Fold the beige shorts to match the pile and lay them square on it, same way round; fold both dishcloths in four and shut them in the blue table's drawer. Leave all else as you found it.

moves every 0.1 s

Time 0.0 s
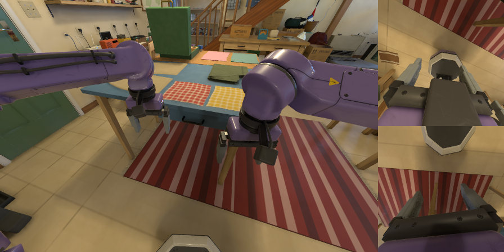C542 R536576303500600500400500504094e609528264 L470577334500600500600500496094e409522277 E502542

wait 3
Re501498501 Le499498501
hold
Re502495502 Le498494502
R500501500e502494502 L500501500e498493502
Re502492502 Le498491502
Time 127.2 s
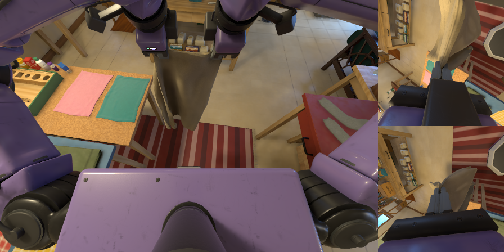C566 R521561335499588547500547412004e602531287 L485561335500588547499547412007e407540302 E500566

L498501500 B511499563
R499501501 B512499568
B513500574
B514500579
B514500583
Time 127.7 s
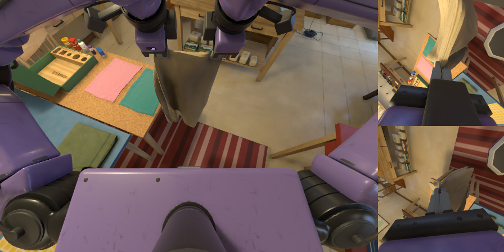C566 R520561335499588547500547412004e602530286 L484561335500588547499547412007e407540302 E500566

B515500587
R499501499 B516500591
B517500594
L499501500 B516501596
B517501598
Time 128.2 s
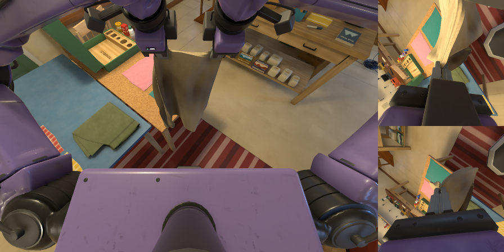C566 R520561335499588547500547412004e602530285 L484561335500589547499547412007e407540302 E500566

B517501598
B517501597
B517501597
L499500499 B517501595
B517501593
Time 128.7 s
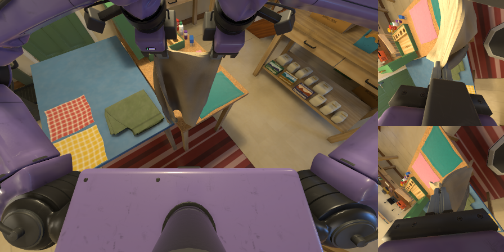C566 R520561335499588547500547412004e602530286 L484561335500588547499547412007e407540302 E500566

B516501591
B515501587
B514501583
B514501578
B513501573
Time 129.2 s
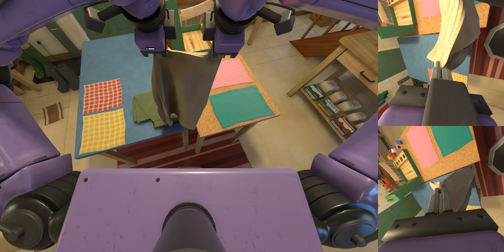C566 R520561335499588547500547412004e602530287 L484561335500588547499547412007e407540301 E500566

B512500567
L501501500 B511500561
R501500499 B510500555
B509500549
R502501499 B508500540
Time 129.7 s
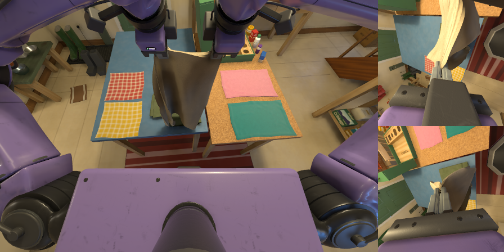C566 R520561335499588547500547412004e602530288 L484561335500588547499547412007e406540301 E500566

B507500533
L501500499 B505500526
B503500518
R501500499 L501500499 B502500509
hold
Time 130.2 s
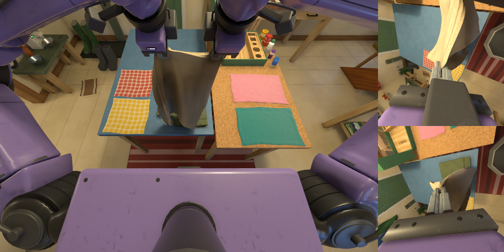C566 R521561335499588547500547412004e601530289 L485561335500588547499547412007e406540300 E500566

R502500499500501500500
hold
hold
hold
hold
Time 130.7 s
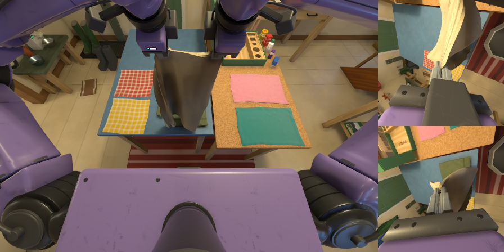C566 R521561335500588547499547412004e601530290 L485561335500588547499547412007e405540300 E500566

B500500500
hold
hold
hold
hold
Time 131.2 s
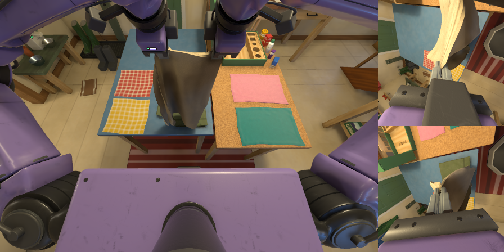C566 R521561335500588547499547412004e601530289 L485561335500588547499547412007e405540300 E500566

hold
hold
hold
hold
hold
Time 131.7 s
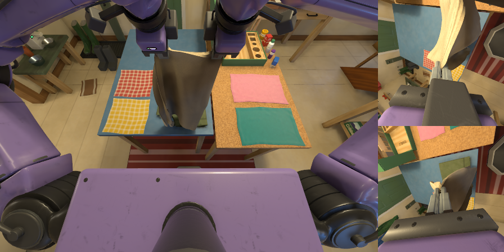C566 R521561335500588547499547412004e601530290 L485561335500588547499547412007e405540300 E500566

hold
hold
hold
hold
hold
